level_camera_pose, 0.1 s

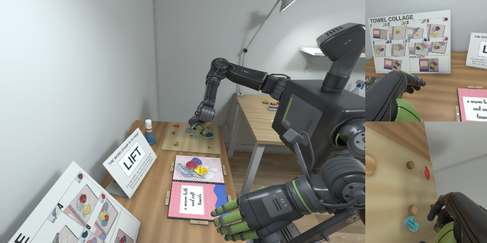R 105 567 829, 33 91 26, -62 0 78, 22, tips 16 19 107, 17 70 107, 7 43 73, -10 40 65, -21 39 59. L 143 395 264, -17 88 44, 93 0 37, 96, tips 15 12 123, 21 -106 124, 4 -106 125, -13 -107 122, -28 -104 102. Base. Camera 1454, 2 52 85, 100 -3 0
R526642457533591526438500578022t500500500i500500500m500500500r500500500l500500500 L536599316483588544593500537096t500500500i500500500m500500500r500500500l500500500 B500500500

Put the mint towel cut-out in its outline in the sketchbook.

R526644459535590525440501580017t501505499i500499500m500500501r500499501l500501501
